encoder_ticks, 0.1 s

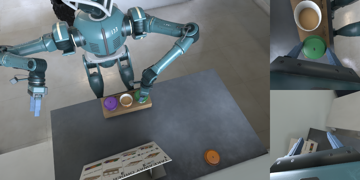R joints 95 87 -74 136 -126 88 -65, 432 -398 330, 73 -36 -58, -68 -47 -57, 80. L joints 109 42 -122 117 -76 60 -49, 381 135 112, -8 -18 -98, -91 41 0, 80. Torso joints 386. Base. Camera 873 -51 1080, -47 14 -87, 29 96 0
3134,3040,1210,3600,610,3054,1307,80,3289,2530,664,3377,1180,2727,1495,80,386,0,0,2048

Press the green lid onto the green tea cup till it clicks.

3134,3039,1209,3600,609,3054,1308,80,3288,2532,666,3378,1180,2727,1495,84,387,0,0,2048
